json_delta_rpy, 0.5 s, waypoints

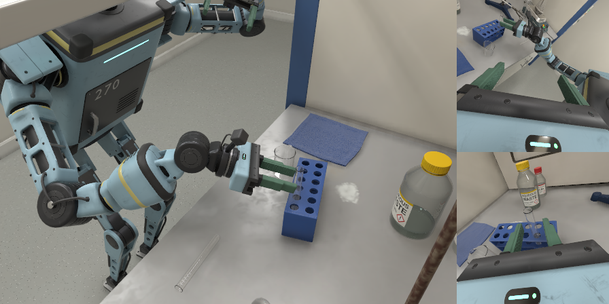R 714 -124 125, 86 43 -28, 45 -89 0, 40. L 390 155 320, 32 -84 -44, -79 -49 36, 110. Camera 931 -702 672, -42 66 -62, 85 53 -1

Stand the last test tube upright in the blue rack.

{"right": {"position": {"x": -43.4, "y": -51.5, "z": 9.3}, "rotation": {"roll": 7.4, "pitch": 15.8, "yaw": -12.4}}, "left": {"position": {"x": -0.5, "y": -0.3, "z": 0.2}}}
